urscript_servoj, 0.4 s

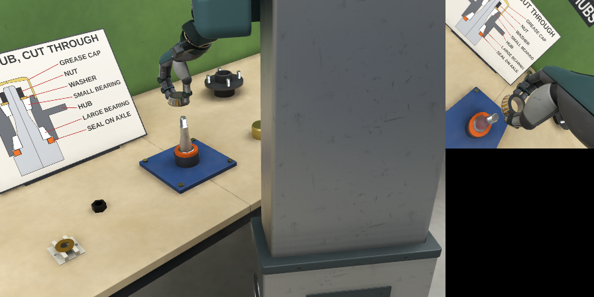R joints -39 64 132 -53 0, 344 246 176, 1 0 -100, 78 62 1, 38, tips 15 19 124, 24 71 125, 6 72 125. Torso joints 936. Base. Camera -648 213 599, 86 -5 -50, -9 -99 -5
servoj([-0.6744, 1.1200, 2.2990, -0.9309, 0.0002])
rq_move(155)
set_thumb([0.015, 0.019, 0.124])
set_index([0.024, 0.071, 0.125])
set_middle([0.006, 0.072, 0.125])
set_torso([0.936])
set_base([0.000, 0.000, 0.0000])

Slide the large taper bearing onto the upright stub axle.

servoj([-0.7019, 1.1716, 2.3261, -1.0064, 0.0020])
rq_move(195)
set_thumb([0.017, 0.039, 0.120])
set_index([0.023, 0.063, 0.124])
set_middle([0.006, 0.062, 0.122])
set_base([0.000, 0.000, 0.0003])
